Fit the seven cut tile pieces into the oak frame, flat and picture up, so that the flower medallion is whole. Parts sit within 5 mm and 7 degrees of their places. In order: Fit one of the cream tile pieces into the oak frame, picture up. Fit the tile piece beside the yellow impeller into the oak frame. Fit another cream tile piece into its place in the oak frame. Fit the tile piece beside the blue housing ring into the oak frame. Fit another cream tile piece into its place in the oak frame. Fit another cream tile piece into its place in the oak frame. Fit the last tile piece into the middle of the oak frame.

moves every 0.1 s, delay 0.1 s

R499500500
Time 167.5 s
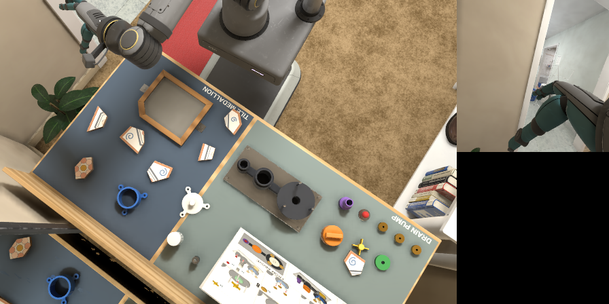C579 R413693360433574504466465587081t513490603i518589604m503590605e501660399

Rm500499500
Ri498500500m500484499
Ri496500500m500463488
Ri496500500m501452468
Ri497500500m502462462
Rm502482471
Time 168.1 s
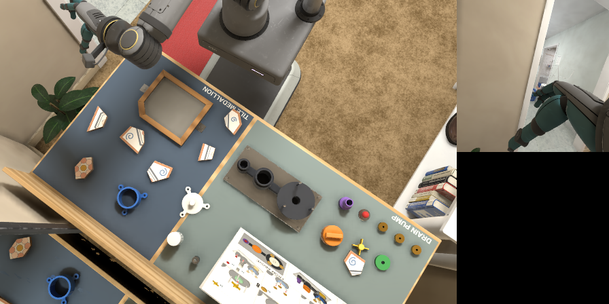C579 R413693360433574504466465587070t513490603i515589604m504555595e501660399

hold
Rm500498494
Rm500500496
Rm500500497 B500503499
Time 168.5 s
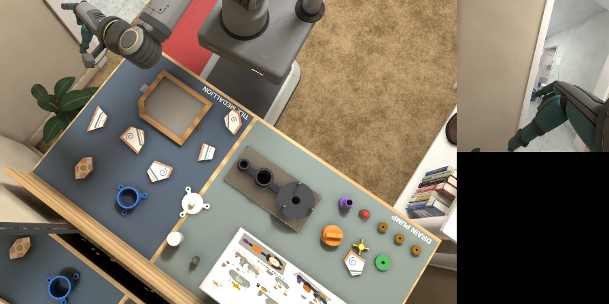C579 R413693360433574504466465587061t513490603i513589604m505537566e501660399

B502511498
B504522496
B506533494
B507544492
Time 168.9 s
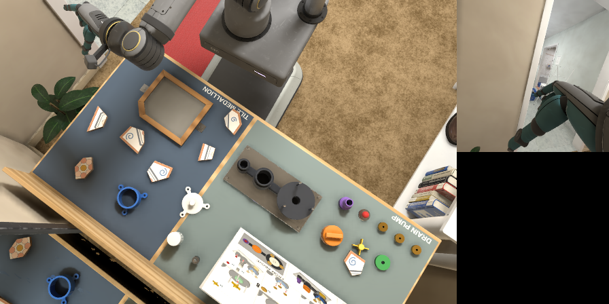C579 R414693359433574504467465588061t513489603i513589604m505537563e504660397

B509553491
B510560489
B511565488
B512569487
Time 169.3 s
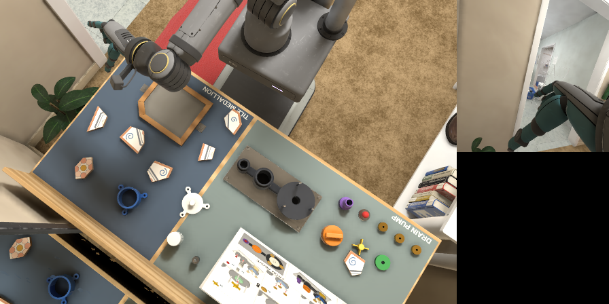C579 R430693348433574506469465588061t513489603i513589604m505537563e519660384

B512571487
B512571487
B512569487
B511565488
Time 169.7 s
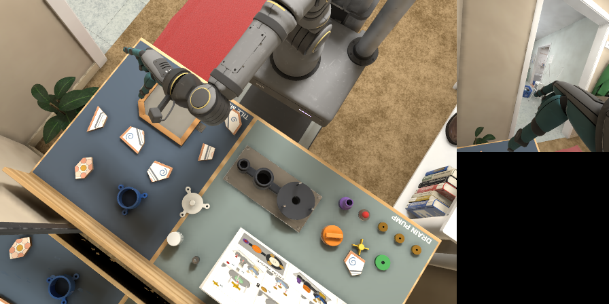C579 R450693333433574508472465589061t513489603i513589604m505537563e540660366

B510559489
B509552490
B507543492
B505532494
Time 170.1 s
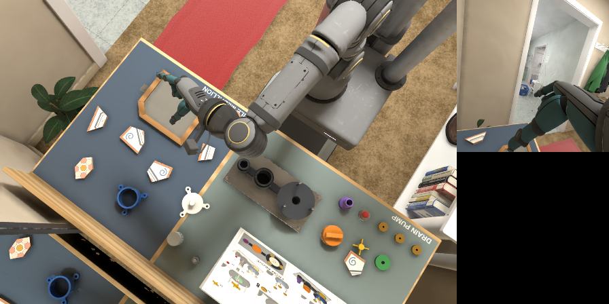C579 R465693321434574510475465590061t513489603i513589604m505537563e557660350

B503521496
hold
hold
hold
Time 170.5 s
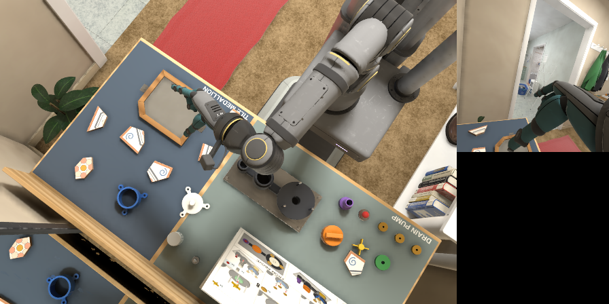C579 R473693314434574511476465591061t513489603i513589604m505537563e564660343

hold
hold
hold
hold
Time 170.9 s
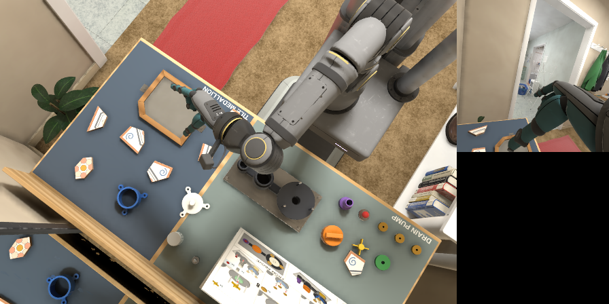C579 R472693314434574511476465591061t513489603i513589604m505537563e564660343

R496503501499498500500t500502501i499498501
R491507502498496500500t500507501i499493501
R482513504497491500500t500512501i500489501
R475519506496488499500t500512501i500488501
R467526508494483499500i500492499
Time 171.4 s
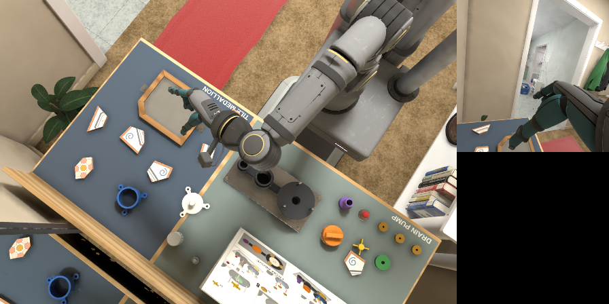C579 R470695314433574507472467590053t513494604i512582606m505537563e564660344

R462531509493481498500t500506499i500499499
R458535510492479498500t500503498i500497499
R456537511492478497500t499500500i500493500m500500499
R455540512492478497500t500515500i501479498m500500497
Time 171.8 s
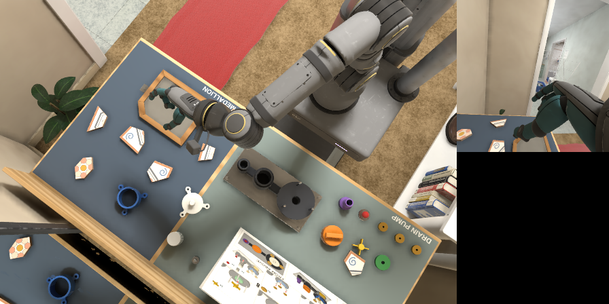C579 R458705317435575488454474585039t513505605i513575605m505537563e564660346

R454541513493478497500t500503500i500496500m500500499
R454544513493479496500t500500499i500505500m500500501
R453545514493479496500
R453547515493480496500m500500501
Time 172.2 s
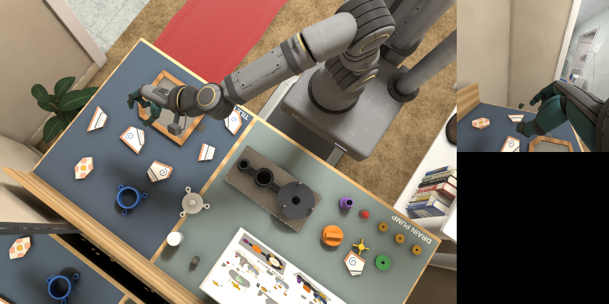C579 R443719320444576466433483572028t513510605i513565605m505537561e556661344

R455548516494481496500e450524488
R458548516495483496500e450529487
R460544515496484496500e451533491
R461534516497485497500
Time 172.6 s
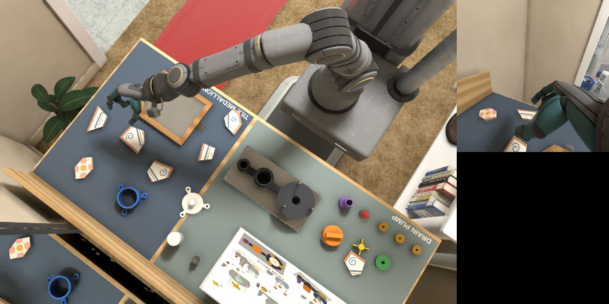C579 R428735325458575449418492556035t512506604i513572605m505537562e540669341

R461525518497486497500
R459517522497488497500
R459515524497489497500
R467519521498492497500
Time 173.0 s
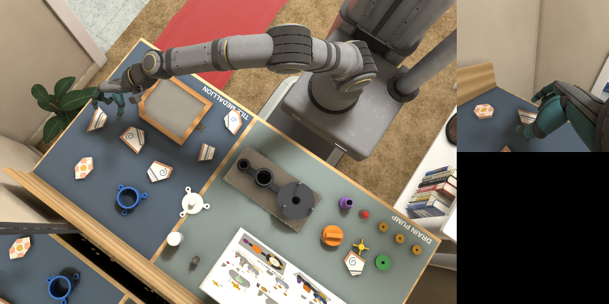C579 R415745330470575440409497541035t512506604i513572605m505537562e525681341

R478523516499495498500
R490521508
R496516503
R499509500
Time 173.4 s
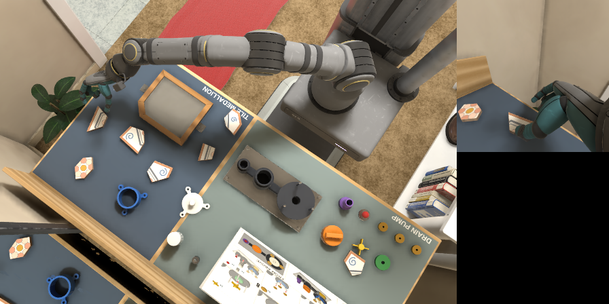C579 R406753337478575437406501534035t512506604i513572605m505537562e515693345

hold
hold
hold
hold
hold
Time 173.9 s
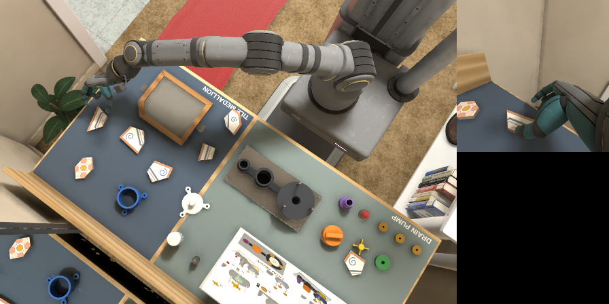C579 R406755337477574437406500535035t512506604i513572605m505537562e514694346

hold
R500499499
hold
hold
R500499500
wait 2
R498505496
R495512491
R493523487
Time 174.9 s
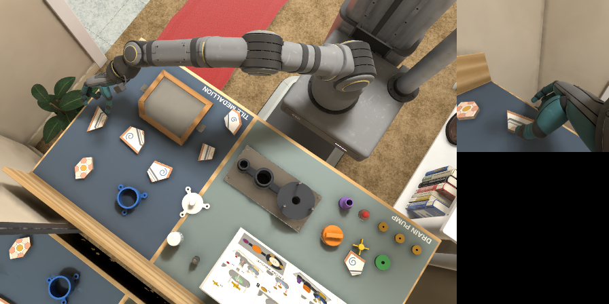C579 R406755337477574437406500535035t512506604i513572605m505537562e514694346

R492529485
R494528489
R497521494
R499512499
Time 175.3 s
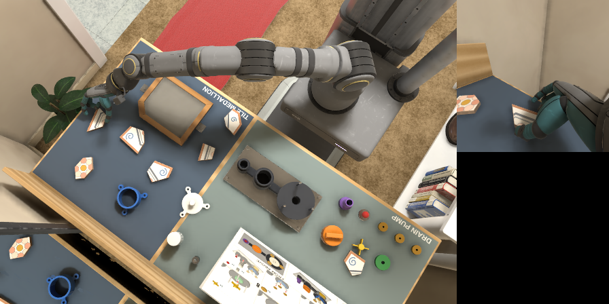C579 R403764332477574437406500534035t512506604i513572605m505537562e511701345

hold
hold
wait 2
R501501500
R501503500
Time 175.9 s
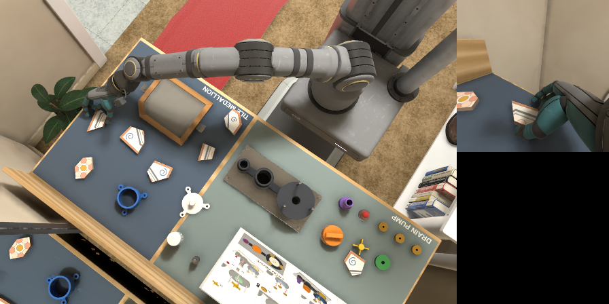C579 R403767332477574437406500535035t512506604i513572605m505537562e511703345

R500504500500499501500
R500505500
R500505500
R500505499
